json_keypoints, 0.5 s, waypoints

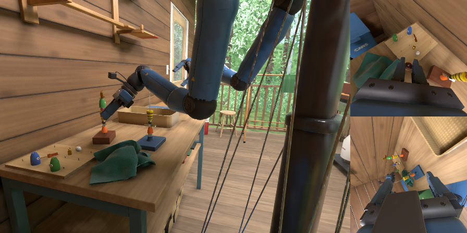R 581 -122 307, 17 77 -62, 0 -63 -78, 94. L 480 362 171, 21 68 -70, 95 -30 0, 21. Base. Camera -250 645 348, 73 -65 -24, -66 -75 2
{"right": {"points": [559.8, -213.8, 381.4, 580.6, -86.0, 351.6, 580.8, -157.6, 262.9]}, "left": {"points": [454.6, 281.1, 255.3, 499.7, 356.4, 170.9, 460.8, 368.6, 170.8]}, "base": [0.0, 0.0, 0.000]}

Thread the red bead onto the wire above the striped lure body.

{"right": {"points": [559.9, -213.5, 381.5, 580.7, -85.7, 351.6, 580.9, -157.3, 262.9]}, "left": {"points": [402.4, 189.0, 311.9, 463.5, 249.9, 226.9, 437.4, 268.0, 227.1]}, "base": [0.0, 0.2, 0.000]}
